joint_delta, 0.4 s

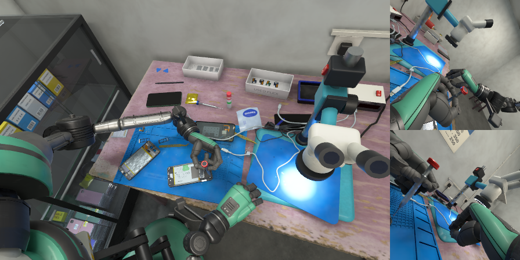R joints 24 21 -61 106 -42 -53 67, 495 46 50, 61 10 -79, 76 24 61, 0, tips 13 40 123, 21 49 125, 4 50 125, -12 51 122, -28 53 109. L joints 19 47 -29 84 135 -69 -15, 412 143 94, -52 -84 -15, -85 53 2, 0, tips 18 -38 106, 19 -54 107, 7 -45 63, -10 -43 56, -22 -41 51. Torso joints 245. Camera 362 -77 694, 13 52 -84, 88 -45 -15

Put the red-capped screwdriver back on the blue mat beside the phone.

R500500500500500501500501t502503500i501503500m500500500r500500500l500501500 L643430427351453304488500t503485492i504515489m500500500r500500500l501500501
